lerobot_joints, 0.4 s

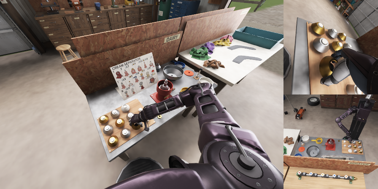R joints 67 43 -117 108 36 -30 35, 384 -72 33, -5 -8 -100, 50 86 -9, 57, tips 12 4 105, 20 77 105, 5 72 104, -8 34 49, -18 33 44. Torso joints 694. Base. Head -18 50. Camera 124 -26 680, 61 -20 -77, -31 -95 0
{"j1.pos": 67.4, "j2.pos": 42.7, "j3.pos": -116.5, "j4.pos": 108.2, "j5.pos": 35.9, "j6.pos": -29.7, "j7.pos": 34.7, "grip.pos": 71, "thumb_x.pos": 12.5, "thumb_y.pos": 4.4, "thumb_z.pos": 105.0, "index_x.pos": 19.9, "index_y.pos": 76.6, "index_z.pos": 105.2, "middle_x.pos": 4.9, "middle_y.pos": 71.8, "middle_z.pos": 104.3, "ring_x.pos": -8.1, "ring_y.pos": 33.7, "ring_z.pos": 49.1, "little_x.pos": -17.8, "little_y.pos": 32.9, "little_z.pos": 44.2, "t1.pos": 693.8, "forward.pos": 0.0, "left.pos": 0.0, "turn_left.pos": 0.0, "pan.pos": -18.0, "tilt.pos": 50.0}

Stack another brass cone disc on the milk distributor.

{"j1.pos": 77.6, "j2.pos": 48.5, "j3.pos": -117.5, "j4.pos": 116.8, "j5.pos": 43.6, "j6.pos": -33.7, "j7.pos": 34.7, "grip.pos": 52, "thumb_x.pos": 13.4, "thumb_y.pos": 15.6, "thumb_z.pos": 105.2, "index_x.pos": 19.2, "index_y.pos": 69.5, "index_z.pos": 105.7, "middle_x.pos": 4.9, "middle_y.pos": 71.3, "middle_z.pos": 104.2, "ring_x.pos": -8.1, "ring_y.pos": 34.7, "ring_z.pos": 47.5, "little_x.pos": -17.8, "little_y.pos": 33.9, "little_z.pos": 43.5, "t1.pos": 694.0, "forward.pos": -0.1, "left.pos": 0.0, "turn_left.pos": 0.0, "pan.pos": -17.9, "tilt.pos": 50.0}
